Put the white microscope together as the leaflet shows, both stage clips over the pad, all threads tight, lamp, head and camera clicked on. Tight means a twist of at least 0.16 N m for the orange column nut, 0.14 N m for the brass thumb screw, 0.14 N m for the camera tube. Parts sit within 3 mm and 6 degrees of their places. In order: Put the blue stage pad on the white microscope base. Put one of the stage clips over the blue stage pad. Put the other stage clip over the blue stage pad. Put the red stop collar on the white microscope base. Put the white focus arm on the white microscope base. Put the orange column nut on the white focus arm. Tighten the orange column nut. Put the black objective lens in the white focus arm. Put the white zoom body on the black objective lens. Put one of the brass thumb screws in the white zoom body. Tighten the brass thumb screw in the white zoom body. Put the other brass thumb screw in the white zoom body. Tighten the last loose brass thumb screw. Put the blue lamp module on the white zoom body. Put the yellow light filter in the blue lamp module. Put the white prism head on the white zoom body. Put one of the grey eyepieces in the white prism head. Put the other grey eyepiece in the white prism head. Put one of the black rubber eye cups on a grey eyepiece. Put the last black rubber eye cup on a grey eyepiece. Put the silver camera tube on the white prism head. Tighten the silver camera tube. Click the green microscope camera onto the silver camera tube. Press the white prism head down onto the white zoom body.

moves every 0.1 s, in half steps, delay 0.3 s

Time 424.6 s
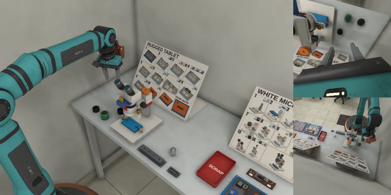C539 R453687514504600503407502537052

R512612492
R511604490
R506592490
R504582491
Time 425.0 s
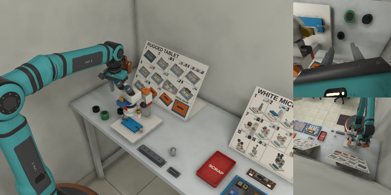C539 R457707514500600500412501547052

R502572492
R502564492
R502550495
R500534496
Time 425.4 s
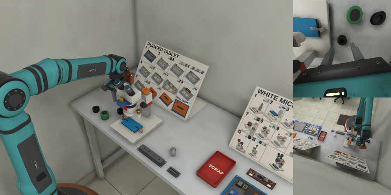C539 R457720513500600500412501547052

R501518497
R499510498
hold
R499502498
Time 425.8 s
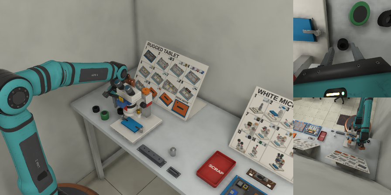C539 R458729513501600500412501547052

hold
R498500496
hold
hold
hold
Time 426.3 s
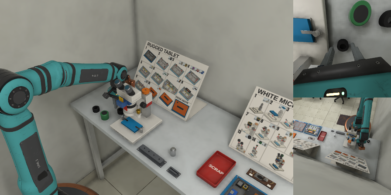C539 R458730513501600500412501547052

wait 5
R499508498501502502496
R497516499
R497520499
R497516499
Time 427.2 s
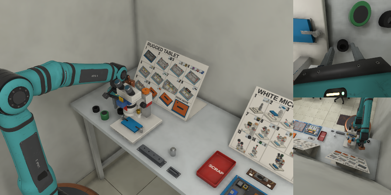C539 R457730513500600500412501547048

R497510499
hold
R499502498
hold
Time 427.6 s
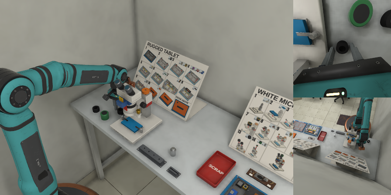C539 R457733513500600500412500548048

hold
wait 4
R499500498500500500495
hold
R499500498500500500495
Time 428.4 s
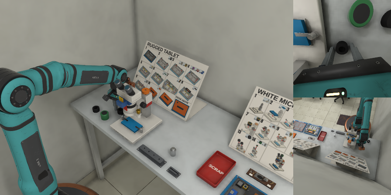C539 R457733513500600500412500548048

hold
R501498497502500499495
hold
hold
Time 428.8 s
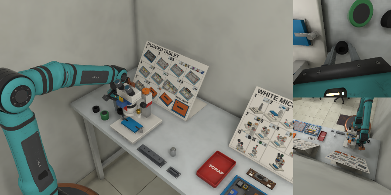C539 R457734513500600500412500548038

hold
R499500498500500500495
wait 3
R501496497
R499494498
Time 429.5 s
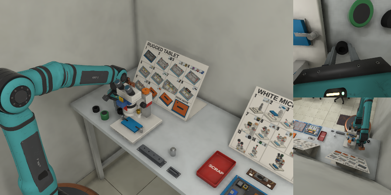C539 R457734513500600500412500548036

R499490498
R498486501
R496474502
R496460502
R495438503
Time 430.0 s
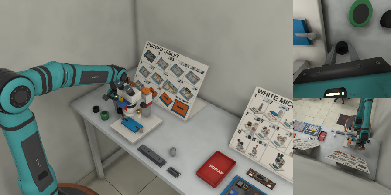C539 R457732513500600500412500548036

R495420503
R493398504
R493384504500498500500
R492376502502494499500
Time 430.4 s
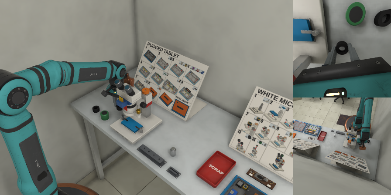C539 R456726514500600500412500548036

R493374499504490498500
R493374495505484497500
R494372492504480495500
R496370487505476493500
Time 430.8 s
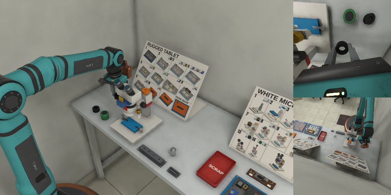C539 R455704515501600501411500545036

R496372482506474493500
R497372477507472491500
R497374473507470491500
R500388466507466489500
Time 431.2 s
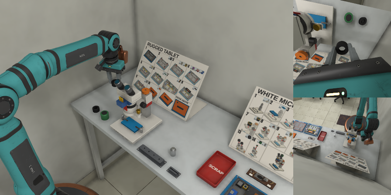C539 R454686514503600504406502535036

R505406457505464488500
R512436450505462487500
R518460447506460485500
R520478444504460483500
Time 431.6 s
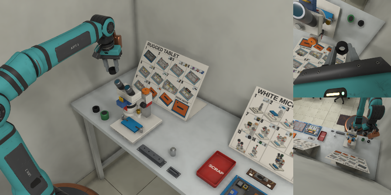C539 R454664509508599510401507515036

R520486443503460484500
R519488442504460484500
R518490441503460484500
R518490440502462482500
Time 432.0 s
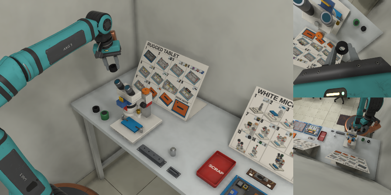C539 R457658500514598515401515493036

R518490438501462482500
R518490438501462480500
R519488439502462480500
R521490439501462481500
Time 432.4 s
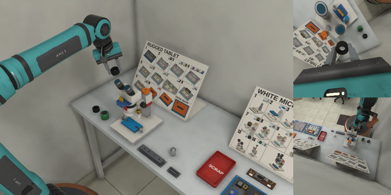C539 R460657491519596521407525471036

R522488442500462480500
R520490445498466481500
R516490449499468483500
R514492454498474484500
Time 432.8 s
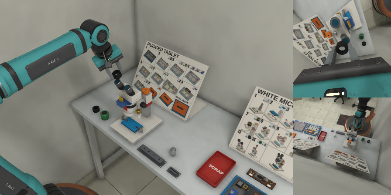C539 R463655482524593526420535452036

R515494461498478486500
R519502464499484489500
R528512466498490493500
R532522472
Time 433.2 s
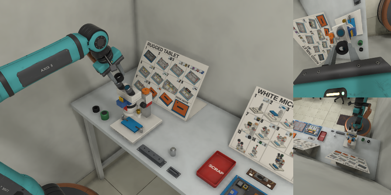C539 R466654475528591530431541440036

R531526480
R523526489
R516522496
R508516497
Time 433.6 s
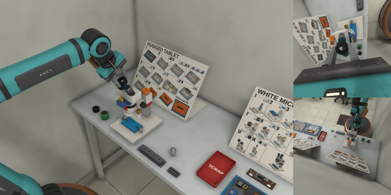C539 R470656470530590531436543436036

hold
R500504497
R500500497
hold
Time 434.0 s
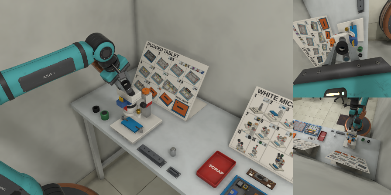C539 R473660470530590530436543436036

hold
R500500497
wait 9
R500500497
R500502497
R500504497
R500504497
R500504497
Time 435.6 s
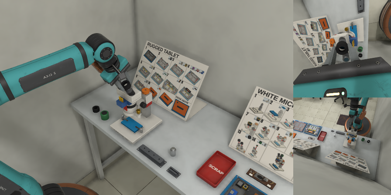C539 R473660470530590530436543436036

hold
hold
hold
hold
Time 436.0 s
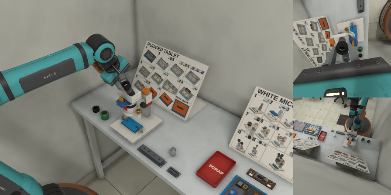C539 R473661470530590530436543436036

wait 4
R500502497
hold
R500504497
hold
R500504497
R501504499
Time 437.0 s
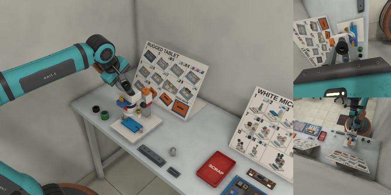C539 R473661470530590530436543436036

hold
R501504499
hold
R500504497
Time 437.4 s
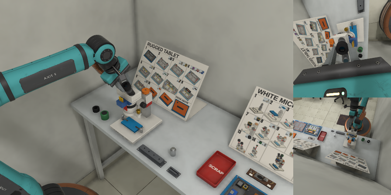C539 R473662470530590530436543436036

hold
hold
R500500497
hold
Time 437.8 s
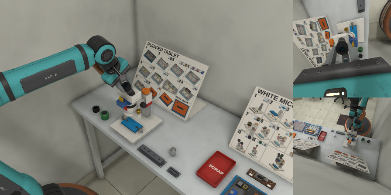C539 R473662471530590530436543436036

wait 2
R501500499
R503502497
hold
R503504497
hold
R501504499
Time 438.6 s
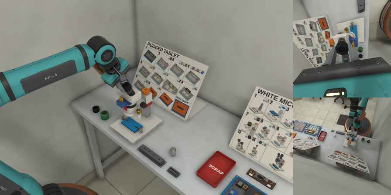C539 R473663471530590530436543436036

hold
hold
R501504499500498500500
hold
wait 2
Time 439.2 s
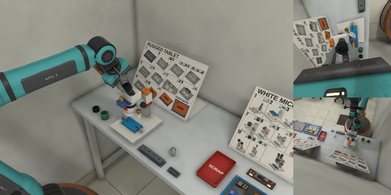C539 R473663471530590530436543436036

R500502497501500501514
R500502497501500501512
hold
hold
hold
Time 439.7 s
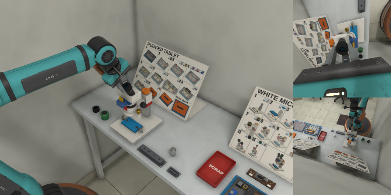C539 R473663471530590531437543435042

R500498497
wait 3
R499496496
R497492494
R494480489
R490470484500500500504
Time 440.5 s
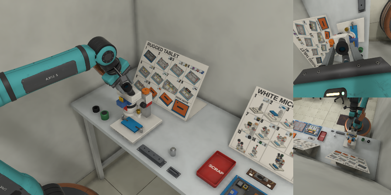C539 R473663471529590531437543436048

R483462486
R476462493
R466472508497502503500
R457484525497504506500
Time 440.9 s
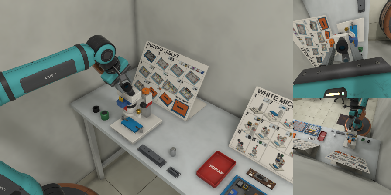C539 R472660470529590531437543435052

R445496544494504508500
R435502557494506511500
R423504570493506513500
R417506578492508514500
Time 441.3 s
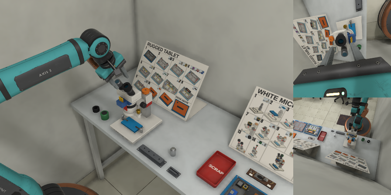C539 R466656472528591529435541436052

R411510584491508516500
R409518585491508516500
R413534583490508518500
R419552578488506516500
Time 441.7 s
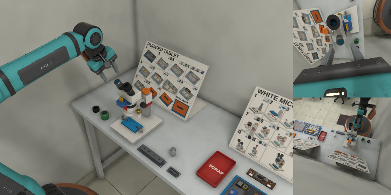C539 R456656482524594525431534437052

R428574573487506518500
R435588566487506515500
R444600560487508516500
R450604557488506516500
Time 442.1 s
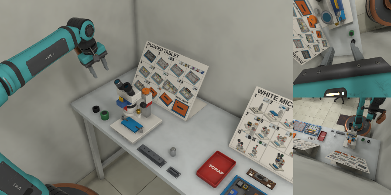C539 R442661496517597517425524438052

R453606554488506516500
R456604552486506515500
R462606544489506512500
R467612538490504510500
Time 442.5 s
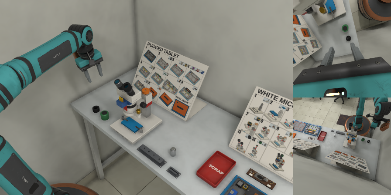C539 R431679508508599508421511440052

R476616527494504508500
R483616517
R489608509
R492596504
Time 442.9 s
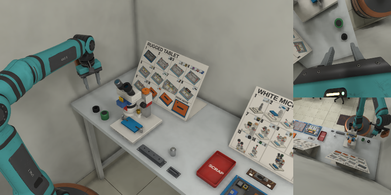C539 R425697516502600501418502442052

R496584502
R498574499
R499564497
R499558494
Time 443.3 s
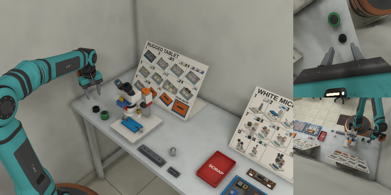C539 R423715518500600500418500443052

R499544494
R499532494
R499516497
R499510497
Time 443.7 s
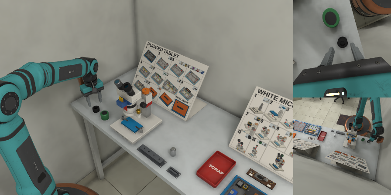C539 R423725519500600500418500443052

hold
hold
hold
hold
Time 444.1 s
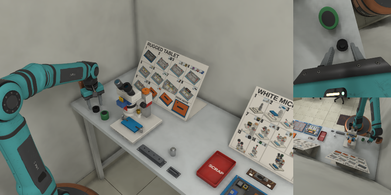C539 R423729518500600500418500443052

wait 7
R499508497500500500496
R499516497
R499522497
R499518497
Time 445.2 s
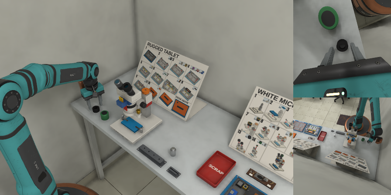C539 R423730518500600500418500443048

R499512497
R499508497
hold
hold
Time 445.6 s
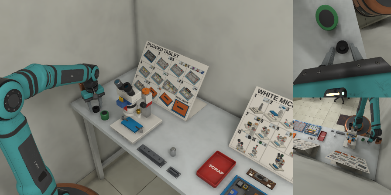C539 R423733518500600500418500443048

hold
R499500497
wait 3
R501500498500500500495
hold
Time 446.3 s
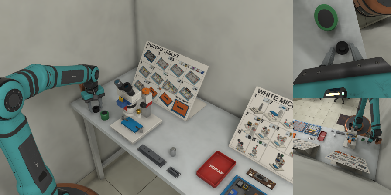C539 R423734518500600500418500443048

R501500498500500500495
hold
R498498499500500500495
hold
hold
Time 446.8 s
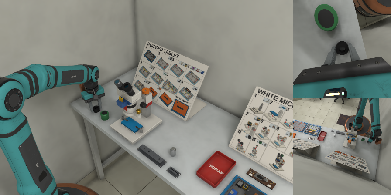C539 R423734518500600500418500443038

hold
R499500497500500500495
hold
hold
hold
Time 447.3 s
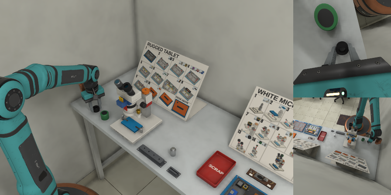C539 R423734518500600500418500443036

R499496497
R499494497
R499490497
R499486497
R501476496
R501462496
R501440496
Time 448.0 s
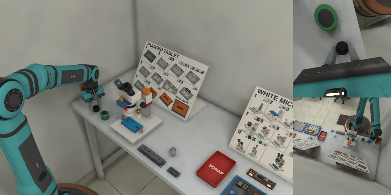C539 R423733518500600500418500443036

R501420496
R503400492501498498500
R508388489
R514380480505496496500
